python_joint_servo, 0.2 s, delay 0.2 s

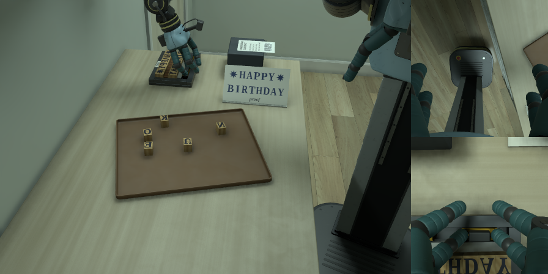R joints 37 120 -98 76 -39 73 94, 55 -630 41, -14 38 -91, 94 34 0, 28, tips 19 -22 131, 19 22 131, -19 22 130, -19 -22 130. L joints 125 -1 -93 70 -56 98 -17, 404 -76 327, 0 0 -100, 0 -100 0, 112, tips 19 66 131, 19 -66 131, -19 -66 131, -19 66 131. Torso joints 647. Base. Camera 1010 -82 629, -70 -37 -61, -47 88 1
right.servo_j([0.648, 2.091, -1.714, 1.328, -0.681, 1.280, 1.641])
right.gripper.move(0.028)
right.move_thumb(0.019, -0.022, 0.131)
right.move_index(0.019, 0.022, 0.131)
right.move_middle(-0.019, 0.022, 0.130)
right.move_ring(-0.019, -0.022, 0.130)
left.servo_j([2.181, -0.026, -1.627, 1.230, -0.969, 1.706, -0.291])
left.gripper.move(0.112)
left.move_thumb(0.019, 0.066, 0.131)
left.move_index(0.019, -0.066, 0.131)
left.move_middle(-0.019, -0.066, 0.131)
left.move_ring(-0.019, 0.066, 0.131)
torso.move(0.647)
base.move(0.000, 0.000, 0.000)

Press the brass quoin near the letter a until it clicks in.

right.servo_j([0.641, 2.092, -1.707, 1.327, -0.679, 1.293, 1.639])
right.move_middle(-0.019, 0.022, 0.131)
right.move_ring(-0.019, -0.022, 0.132)
left.servo_j([2.183, -0.035, -1.626, 1.216, -0.968, 1.712, -0.294])
torso.move(0.646)
